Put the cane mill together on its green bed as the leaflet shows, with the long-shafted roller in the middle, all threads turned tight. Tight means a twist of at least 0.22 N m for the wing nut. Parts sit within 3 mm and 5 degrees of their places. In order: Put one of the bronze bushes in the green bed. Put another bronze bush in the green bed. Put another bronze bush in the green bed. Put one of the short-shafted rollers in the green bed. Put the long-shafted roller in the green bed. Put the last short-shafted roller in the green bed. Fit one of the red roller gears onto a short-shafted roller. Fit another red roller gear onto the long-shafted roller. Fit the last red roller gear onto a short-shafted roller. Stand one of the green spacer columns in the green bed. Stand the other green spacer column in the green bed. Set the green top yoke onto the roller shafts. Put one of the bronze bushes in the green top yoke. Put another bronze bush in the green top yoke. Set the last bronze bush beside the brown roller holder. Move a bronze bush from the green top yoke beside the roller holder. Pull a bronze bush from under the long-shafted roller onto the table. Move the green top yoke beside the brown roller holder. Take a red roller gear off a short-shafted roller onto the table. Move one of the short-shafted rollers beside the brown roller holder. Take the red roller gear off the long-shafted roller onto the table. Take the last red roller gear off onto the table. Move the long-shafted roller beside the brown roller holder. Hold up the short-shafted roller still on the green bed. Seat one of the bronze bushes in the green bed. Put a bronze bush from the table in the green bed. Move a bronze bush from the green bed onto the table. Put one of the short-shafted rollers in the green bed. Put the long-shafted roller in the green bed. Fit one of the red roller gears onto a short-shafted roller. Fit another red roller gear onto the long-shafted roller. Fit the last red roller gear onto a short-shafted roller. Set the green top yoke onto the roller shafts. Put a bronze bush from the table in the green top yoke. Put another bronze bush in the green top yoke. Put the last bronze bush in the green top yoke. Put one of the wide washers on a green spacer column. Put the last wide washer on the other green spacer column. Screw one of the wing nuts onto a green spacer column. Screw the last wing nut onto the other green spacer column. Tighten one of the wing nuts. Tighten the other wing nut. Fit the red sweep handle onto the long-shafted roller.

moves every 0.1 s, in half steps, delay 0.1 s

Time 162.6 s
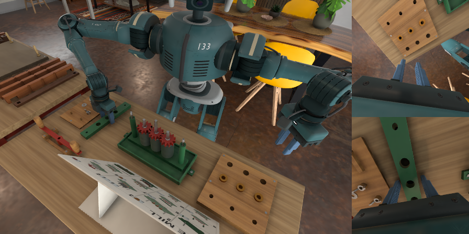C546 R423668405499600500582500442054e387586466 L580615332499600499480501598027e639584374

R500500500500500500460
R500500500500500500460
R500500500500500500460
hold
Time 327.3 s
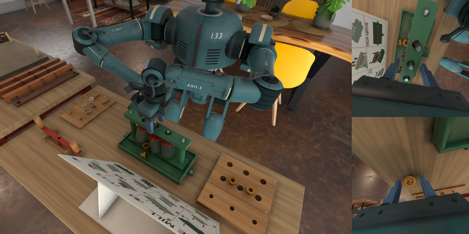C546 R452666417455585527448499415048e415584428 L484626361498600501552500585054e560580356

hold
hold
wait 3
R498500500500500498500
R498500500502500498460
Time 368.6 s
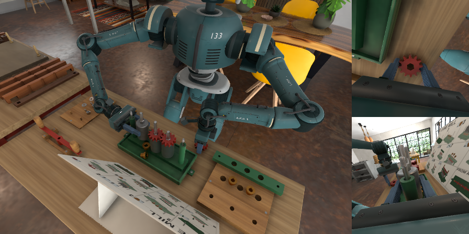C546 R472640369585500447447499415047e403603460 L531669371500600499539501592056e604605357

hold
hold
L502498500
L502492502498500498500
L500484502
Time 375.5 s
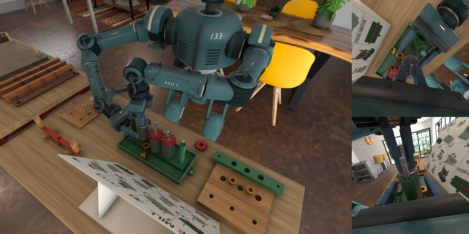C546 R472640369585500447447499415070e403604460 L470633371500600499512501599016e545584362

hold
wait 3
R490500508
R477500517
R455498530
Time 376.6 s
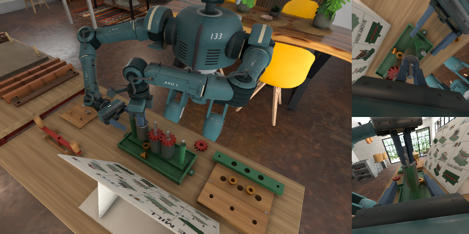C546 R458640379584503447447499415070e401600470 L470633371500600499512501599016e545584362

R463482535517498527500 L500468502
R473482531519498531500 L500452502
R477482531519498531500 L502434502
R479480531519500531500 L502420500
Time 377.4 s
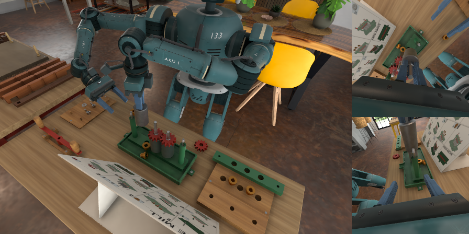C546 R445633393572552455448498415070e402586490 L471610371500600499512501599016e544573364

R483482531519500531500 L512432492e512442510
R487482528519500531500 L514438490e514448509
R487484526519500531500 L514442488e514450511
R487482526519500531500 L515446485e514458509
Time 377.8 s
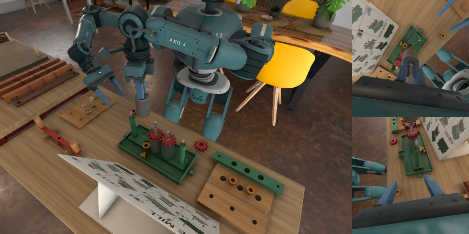C546 R442629400557574464448498415070e403585494 L473597369500600499512501599016e546563365

R489482528519500531500 L517450485e516464507
R489482528519500529500 L521456483e520466505
R487480528521500529500 L523460479e522472503
R487480528521500531500 L525468477e522482499
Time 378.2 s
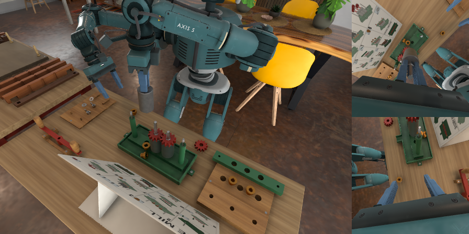C546 R439625406538589475448498415070e402583493 L477588365500600499512501599016e549555367

R487480528519500531500 L529472475e524488495
R487480530519500531500 L531478473e530486495
R487478530519500531500 L533482473e532480497
R487480526517500529500 L535490471e536488493
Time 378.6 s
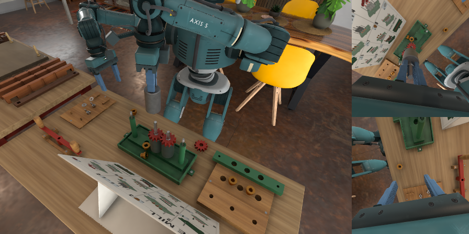C546 R435621412516598489448499415070e402579489 L484584359500600499512501599016e555552366

R489482522515500523500 L539494467e538498489
R493488514511500516500 L541502465e535506485
R496494510506500510500 L543506464e539508485
L545510462e543510484
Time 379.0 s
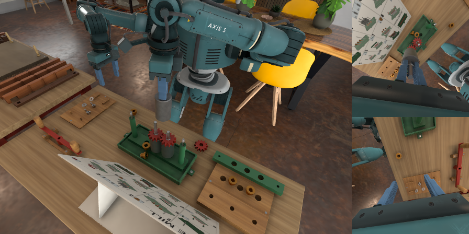C546 R433618416500600498448498415070e401576484 L492585352500600499512501599016e563551363

L547516458e545514484
L550524456e547516484
L554528454e549520484
L558534450e551526484
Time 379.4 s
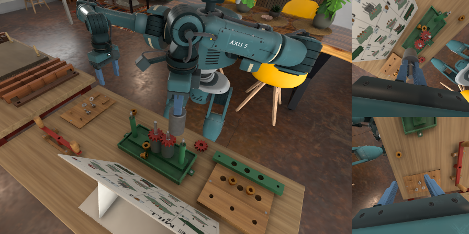C546 R433618416499600499448498415070e401575484 L502591342500600499512501599016e572554359

L560540446e552528486
L564546444e558528490
L566550444e552530490
L564552446e552532494
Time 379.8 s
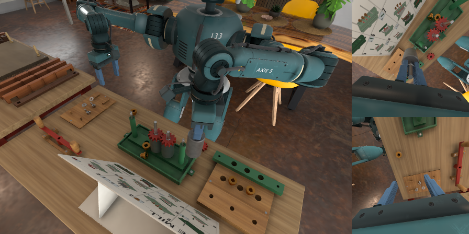C546 R433618416499600499448498415070e401575484 L516601330500600499512501599016e584561356

L564554444e544532494
L564558444e540530497
L562558446e536530499
L556556452e530530499
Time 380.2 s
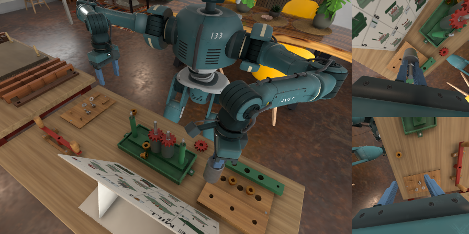C546 R433618416499600499448498415070e401575484 L530615317500600499512501599016e594568355

L549552458e526528501
L539546467e514530497
L529538475e512528500
L517528483e506516500
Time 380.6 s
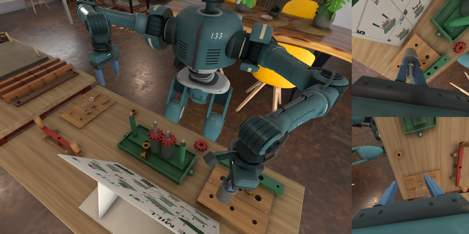C546 R433618416499600499448498415070e401575484 L540628308500600499512501599016e600576354

L512522492e504508500
L506514498
L502504500
hold
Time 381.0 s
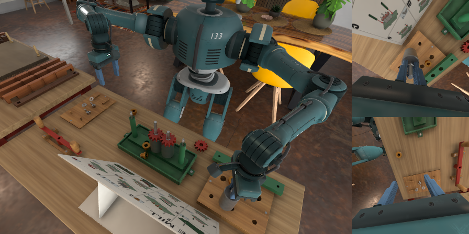C546 R433618416499600499448498415070e401575484 L542634306500600499512501599016e601579354

L500492502
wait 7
R498500502 L498492502
hold
hold
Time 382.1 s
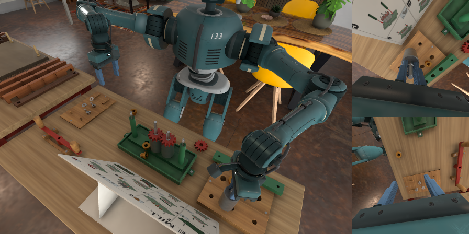C546 R433618416499600499448498415070e401575484 L542634307500600499512501599016e601579354

hold
L506494500
L514496499500502500500
L522496499
L524498499
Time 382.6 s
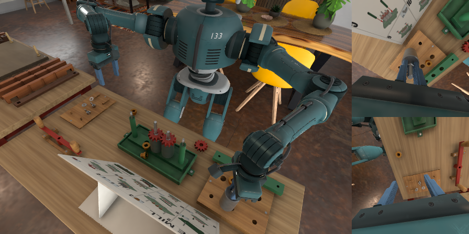C546 R433618416499600499448498415070e401575484 L543635306500600499512501599016e602579355

R500500502 L522498497498500500500
L518500497
L512498500
L506498502
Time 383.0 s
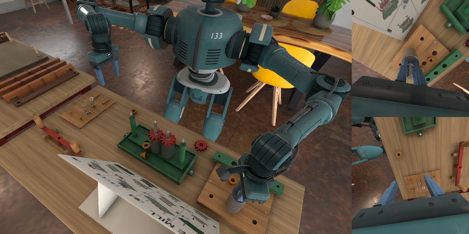C546 R433618416499600499448498415070e401575484 L548636306500600499513501599016e606580355

L500496502
hold
hold
hold
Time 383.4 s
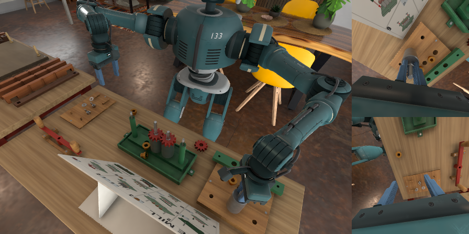C546 R433618416499600499448498415070e401575484 L549637306500600499513501599016e606581356

L500494500
L500496500
L500500502
L500502502
L500504502500500498500
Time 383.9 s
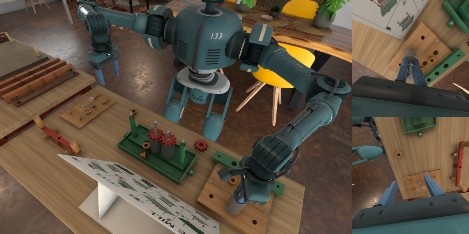C546 R433618416499600499448498415070e401575484 L549638306500600499513501599016e606581356

L500502500
L500502502
L500502502
L500504502
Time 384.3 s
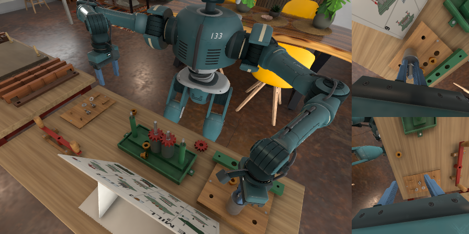C546 R433618416499600499448498415070e401575484 L549641306501600499513501599016e606582355

L500502500
L500502500
L500502502
L500502502
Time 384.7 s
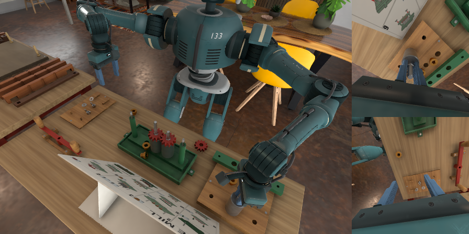C546 R433618416499600499448498415070e401575484 L549643306501600499513501599016e606583355

L500506502
L500508502
L500494500
hold
hold
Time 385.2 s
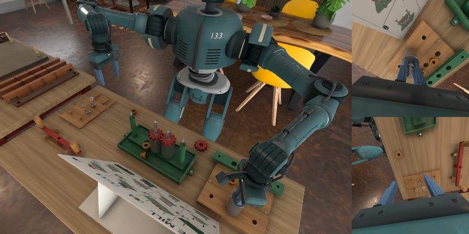C546 R433618416499600499448498415070e401575484 L549643306501600499513501599016e606583355

hold
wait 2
L500500502500500500511
hold
hold
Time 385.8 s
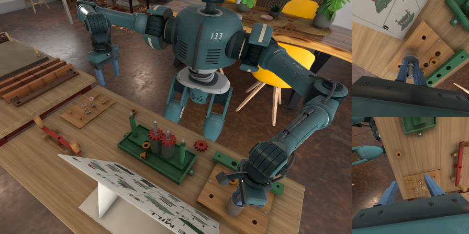C546 R433618416499600499448498415070e401575484 L549643306501600499513501599016e606583355

hold
hold
L500492500
L500478500
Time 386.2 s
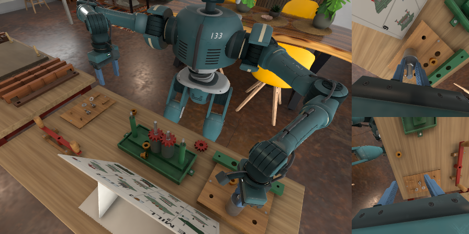C546 R433618417499600499448498415070e401575484 L549642306501600499513501599027e606583355

L498458500
L500442502
L498442502
L496456504500502500500
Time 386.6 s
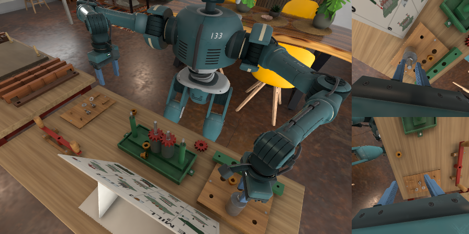C546 R433618417499600499448498415070e401575484 L549633306501600499513501599027e606580355

L486470510500506500500
L477478519500512500500
L463484531500518500500
L450490544500522500540e484488497
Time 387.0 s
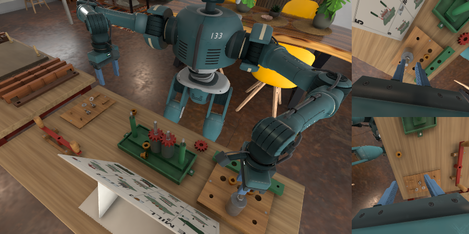C546 R433618417499600499448498415070e401575484 L545626309501600499519501598027e605578355

L436494556500524500540e476488495
L424496565500524500540e466490493
L418498569502524500500
L416500569502522500500
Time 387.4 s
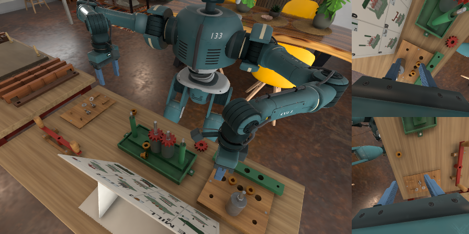C546 R433618417499600499448498415070e401575484 L531625322501600498536501593053e600575354

L416504569500520500500
L418504569500518500500
L418504569500514500500e440494498
L418506569500512500500e432494500
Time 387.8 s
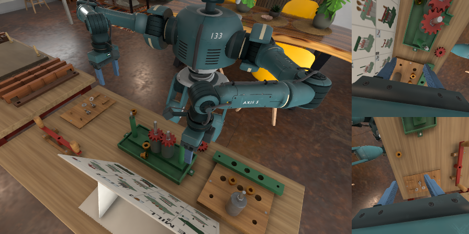C546 R433618417499600499448498415070e401575484 L510626339501600498550501586070e584575353

L418508569500512500500e430496505
L418510569502512502500
L422508567502508502500
L428510563500506500500
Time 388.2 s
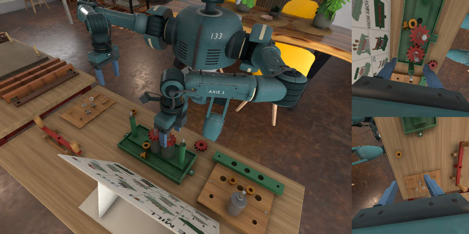C546 R433618417499600499448498415070e401576484 L495628352501600499557501582070e572575354

L442512548500504500500
L459512533
L479510519
L490508510
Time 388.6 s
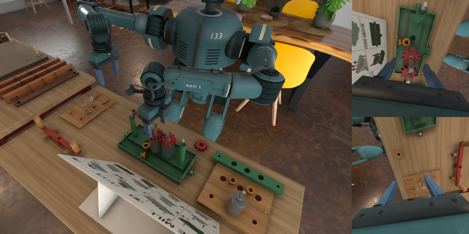C546 R433618417499600499448498415070e401576484 L484630361501600499559500581070e559576356

L496506502
hold
hold
L500500500
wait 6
L500502498
hold
